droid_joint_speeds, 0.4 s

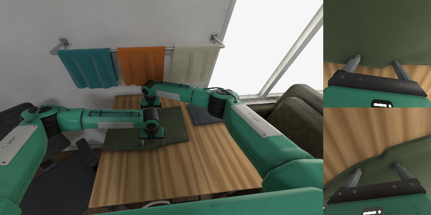R joints 75 7 -93 59 79 -79 56, 692 1 822, 0 -1 -100, -5 -100 1, 100. L joints 73 20 -99 105 71 -80 84, 475 5 823, 0 0 -100, -6 -100 0, 100. Torso joints 655. Base. Head -6 46. Camera 137 -8 1447, 69 -7 -72, -10 -99 0

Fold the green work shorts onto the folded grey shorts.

[-0.01, -0.01, 0.00, -0.01, 0.00, 0.01, 0.00, 0.09, -0.01, 0.00, 0.00, -0.01, -0.01, 0.01, 0.00, 0.09, 0.000, 0.000, 0.000, 0.000, 0.00, 0.00]
